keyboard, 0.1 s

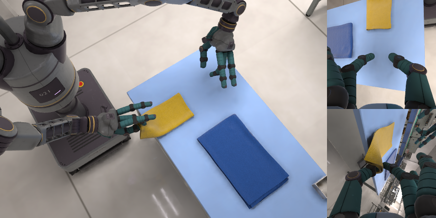R -187 1529 533, 86 48 15, 43 -86 28, 2, tips 0 -17 233, 37 129 231, 0 13 235, -37 124 232. L 169 1471 822, -30 83 -46, -53 25 81, 49, tips 0 40 231, 37 -164 206, 0 -37 234, -37 -161 209. Camera 2396, -4 93 37, 100 5 0

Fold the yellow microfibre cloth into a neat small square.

R> d1 r6 k2 j2 x2 index 0 -2 0
